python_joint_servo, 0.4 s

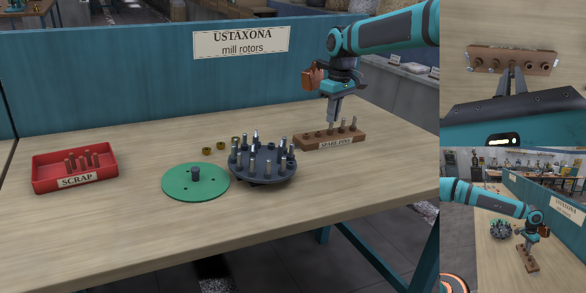R joints 41 3 104 0 72 -25, 528 -407 882, 0 0 -100, 28 96 0, 10. Base. Camera 225 545 1294, 53 -70 -48, -79 -61 0
arm.servo_j([0.717, 0.058, 1.821, 0.001, 1.257, -0.436])
arm.gripper.move(0.010)
base.move(0.000, 0.000, 0.000)

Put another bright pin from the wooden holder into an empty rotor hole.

arm.servo_j([0.585, -0.055, 1.871, 0.002, 1.321, -0.305])
arm.gripper.move(0.000)
